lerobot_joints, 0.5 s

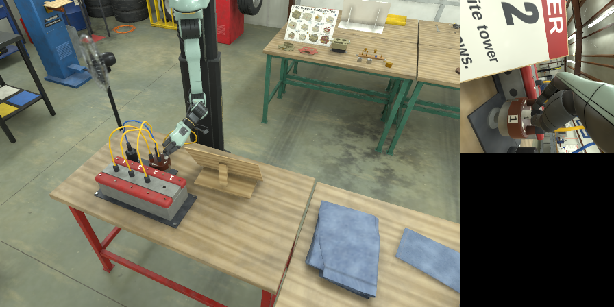R joints -13 8 112 -48 -75 -2, 635 -53 149, 14 -69 -71, 97 -4 23, 3, tips 13 38 149, 22 68 150, 8 53 79, -14 51 71. Torso joints 669. Base. Camera 1749 382 1186, -73 -8 -67, -9 100 -2
{"j1.pos": -13.5, "j2.pos": 8.3, "j3.pos": 111.8, "j4.pos": -48.3, "j5.pos": -75.2, "j6.pos": -1.7, "grip.pos": 2, "thumb_x.pos": 13.4, "thumb_y.pos": 38.5, "thumb_z.pos": 148.7, "index_x.pos": 21.5, "index_y.pos": 67.7, "index_z.pos": 150.5, "middle_x.pos": 8.3, "middle_y.pos": 52.9, "middle_z.pos": 79.5, "ring_x.pos": -13.6, "ring_y.pos": 50.7, "ring_z.pos": 70.8, "t1.pos": 669.0, "forward.pos": 0.0, "left.pos": 0.0, "turn_left.pos": 0.0}

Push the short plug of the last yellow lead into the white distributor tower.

{"j1.pos": -15.4, "j2.pos": 9.5, "j3.pos": 114.2, "j4.pos": -49.0, "j5.pos": -78.5, "j6.pos": -2.9, "grip.pos": 16, "thumb_x.pos": 19.2, "thumb_y.pos": 29.6, "thumb_z.pos": 148.7, "index_x.pos": 19.9, "index_y.pos": 82.0, "index_z.pos": 149.6, "middle_x.pos": 7.4, "middle_y.pos": 52.4, "middle_z.pos": 89.7, "ring_x.pos": -13.6, "ring_y.pos": 48.0, "ring_z.pos": 82.5, "t1.pos": 669.0, "forward.pos": 0.0, "left.pos": 0.0, "turn_left.pos": 0.0}
